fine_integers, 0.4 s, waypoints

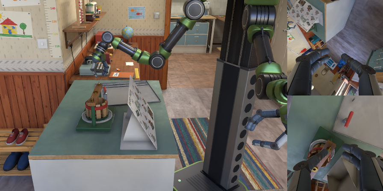R 587 -492 248, -3 1 -100, -99 -14 3, 36, tips 0 -27 145, 12 26 147, -12 25 147. L 569 628 392, 38 -66 -64, 30 75 -59, 30, tips 0 24 145, 12 -23 147, -12 -23 147. Base. Camera 1191 1013 790, -49 -78 -39, -85 52 2
58744,-49172,24847,23553,-20556,-405,3557,0,-2698,14523,1152,2597,14689,-1151,2540,14666,56852,62842,39232,2077,24704,-9517,2972,0,2410,14503,1152,-2265,14654,-1151,-2280,14654,0,0,0

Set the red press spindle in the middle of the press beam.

53271,-56594,19573,20056,-23745,-622,3580,0,-2752,14553,1152,2558,14706,-1151,2576,14675,56850,62844,39225,2072,24704,-9524,2978,0,2416,14499,1152,-2314,14645,-1151,-2245,14645,-13,-1,-5
